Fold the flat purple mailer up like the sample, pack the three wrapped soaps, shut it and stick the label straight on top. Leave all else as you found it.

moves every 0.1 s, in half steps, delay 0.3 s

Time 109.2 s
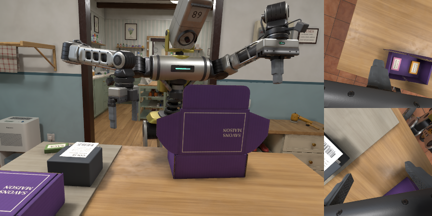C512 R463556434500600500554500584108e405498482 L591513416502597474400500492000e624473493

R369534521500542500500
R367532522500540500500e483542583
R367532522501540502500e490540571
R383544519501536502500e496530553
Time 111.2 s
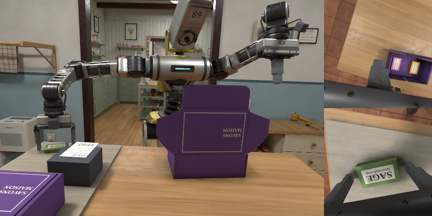C512 R402585445500600500594500533108e395514514 L591513416502597474400500492000e624473493

hold
hold
hold
R500490500
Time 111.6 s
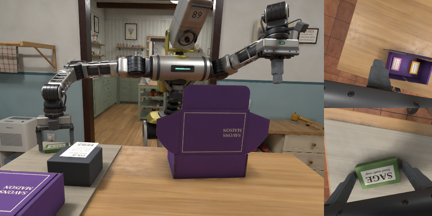C512 R402585445500600500594500533079e395514515 L591513416502597474400500492000e624473493

R500474500500500500495
R499452498
R500430500
R500436500
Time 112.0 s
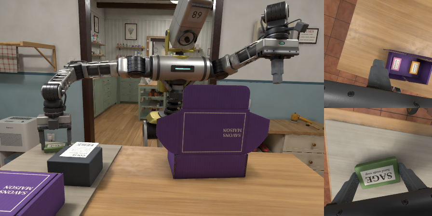C512 R402582445500600500594500533080e395514515 L591513416502597474400500492000e624473493

R500468500
hold
hold
hold
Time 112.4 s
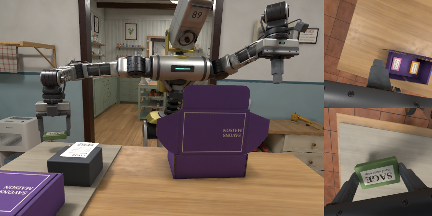C512 R402572444500600500594500533080e395515516 L591513416502597474400500492000e624473493

hold
R532466495500490500500
R570436489500482500500
R602444485500472500500
R620468484500466500500
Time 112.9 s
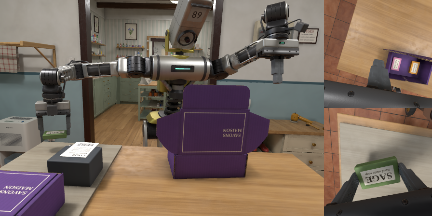C512 R405569444500600500593500536080e395514516 L591513416502597474400500492000e624473493

R628482482502464499500
R632482481501466498500
R632482481499466498500
R630482481499464498500e534456412
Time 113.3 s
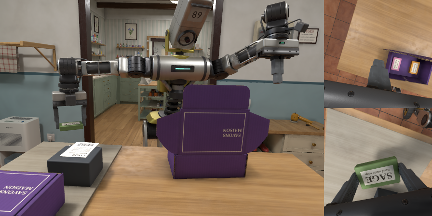C512 R425561441499600500584501554080e396509504 L591513416502597474400500492000e624473493

R630482481499464498500e548448404
R630482481500464500500
R630488483500464500500
R632492481499464498500
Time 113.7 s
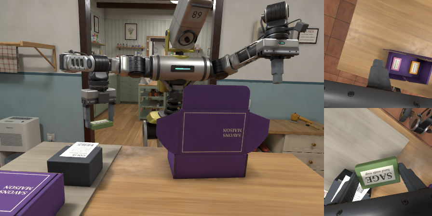C512 R454557437500600500567500574080e404499485 L591513416502597474400500492000e624473493

R631494479499464498500
R631498479499464498500e601472423
R631500479499466498500e610480431
R632498481499466498500e614490440
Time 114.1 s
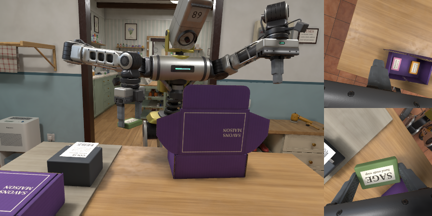C512 R482555433499600500545500589080e421492464 L591513416502597474400500492000e624473493

R632498481499464498500
R631500479498464499500
R629504479498464499500
R621516480499466498500
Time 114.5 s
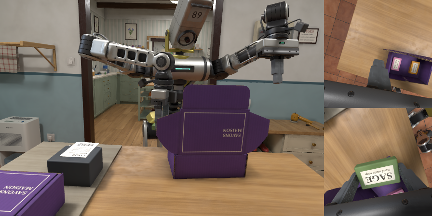C512 R514555429500600501517499599080e446489451 L591513416502597474400500492000e624473493

R587558485500476500500
R547600489498488499500
R516624491498496499500
R500624494e520558497
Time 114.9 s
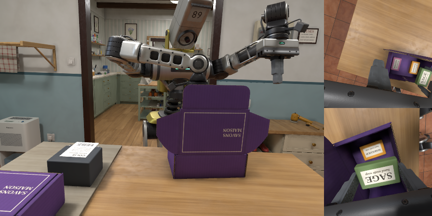C512 R539560426499600501494499600080e471494446 L592513416502597474400500492000e624473493

R497592497e512542499 Le499496502
R498550499
R498518499
R498506499
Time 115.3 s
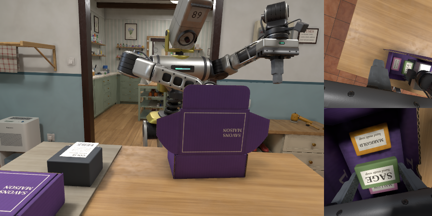C512 R541583425500600500492500600080e476507445 L591514416502597475400500492000e624473493

hold
hold
R499500498500500500510
R500500500500500500508
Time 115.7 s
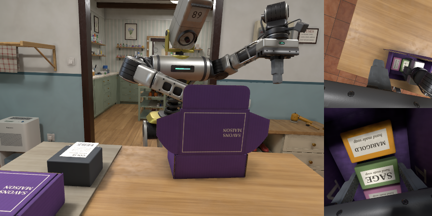C512 R541587425500600500492500600080e476508445 L591513416502597474400500492000e624472493

hold
hold
R499492498
R499446498
R500394500
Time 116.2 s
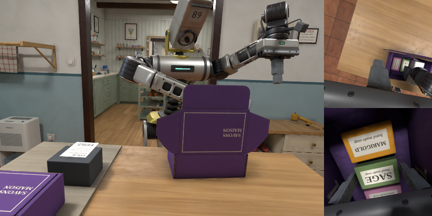C512 R541587425500600500492500600088e476508445 L591513416502597474400500492000e624472493

R498368501500498500500
R488372501500494500500
R451400503495478497500
R410430506490462492500 L493500498
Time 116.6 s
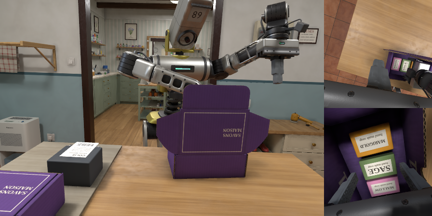C512 R541572424500600500492500600088e473498445 L591513416502597474400500492000e624472493

R384454507487450491500 L457494487
R377468506487446491500 L421490476
R383474503487442489500e365502551 L405490470
R396472499485438490500 L405490470500498500500
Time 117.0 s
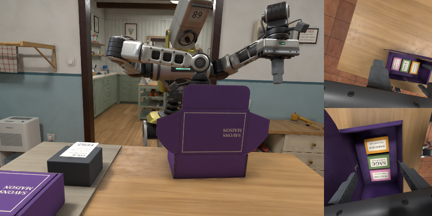C512 R527552425505600495472506596088e452490449 L590513416502597474400500492000e621472491

R418470495483436490500 L405490472
R435468489485436490500 L403492472
R444468486485436490500 L402502477
R448468485485436490503 L410514483
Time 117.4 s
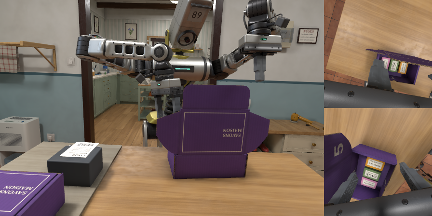C512 R504545426516598488435520573088e426492461 L570511410502597475400500492000e605470482

R450468485483436490500 L446522492498500501500
R456468483485440490503 L481526499
R479476483490456492500 L500520515e516494506
R501486481493476496500 L500514531
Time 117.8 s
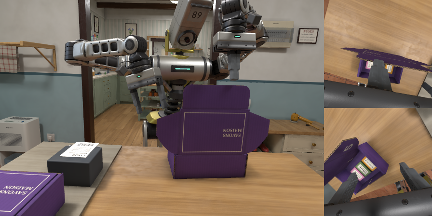C512 R490537422532594488410535527091e414496470 L550513405503597474400500491000e591472477

R513492480495486497500 L499518544
R515492477496486499504 L498530552
R513492478498486499500e515492486 L498546552
R513492478498488499500e517490485 L499566550
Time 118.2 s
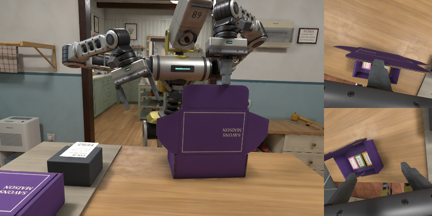C512 R488533419539591490408540503092e414497471 L549515411502596473400500491000e596470479

R514492474497488497500e517492485 L502586537
R514492475497486497505 L501588520
R513490478495486497500 L504584505
R511490480496488499500 L505570496
